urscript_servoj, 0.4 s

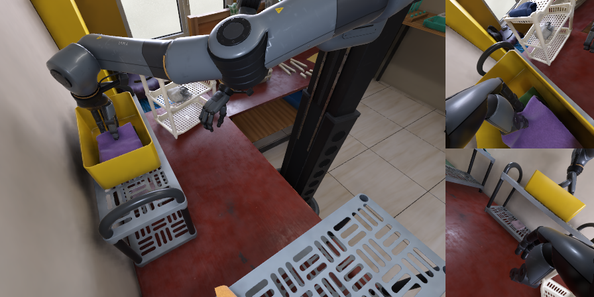R joints -5 53 -67 108 -48 -33 93, 334 -103 136, 17 12 -98, 90 37 20, 29, tips 17 24 124, 26 69 125, 6 69 125, -15 69 121. L joints 68 14 -61 49 75 -69 -40, 661 -7 303, 1 33 -94, -14 93 33, 4, tips 15 -29 125, 24 -49 124, 6 -50 125, -13 -48 121. Torso joints 870. Base. Camera 500 534 743, -19 -63 -75, -94 33 -3
servoj([-0.0902, 0.9320, -1.1685, 1.8836, -0.8399, -0.5679, 1.6218]) # right
rq_move(179) # right
set_thumb([0.017, 0.024, 0.124]) # right
set_index([0.026, 0.069, 0.125]) # right
set_middle([0.006, 0.069, 0.125]) # right
set_ring([-0.015, 0.069, 0.121]) # right
servoj([1.1937, 0.2397, -1.0623, 0.8633, 1.3084, -1.2028, -0.7010]) # left
rq_move(244) # left
set_thumb([0.015, -0.029, 0.125]) # left
set_index([0.024, -0.049, 0.124]) # left
set_middle([0.006, -0.050, 0.125]) # left
set_ring([-0.013, -0.048, 0.121]) # left
set_torso([0.870])
set_base([0.000, 0.000, 0.0000])

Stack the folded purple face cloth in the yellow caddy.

servoj([-0.0901, 0.9321, -1.1682, 1.8832, -0.8399, -0.5668, 1.6223]) # right
set_thumb([0.017, 0.023, 0.124]) # right
set_middle([0.006, 0.070, 0.125]) # right
set_ring([-0.014, 0.069, 0.121]) # right
servoj([1.2028, 0.2107, -1.0731, 0.8219, 1.3001, -1.1937, -0.7067]) # left
rq_move(255) # left
set_thumb([0.019, -0.054, 0.117]) # left
set_index([0.023, -0.037, 0.120]) # left
set_middle([0.006, -0.044, 0.122]) # left
set_base([0.000, 0.000, 0.0001])
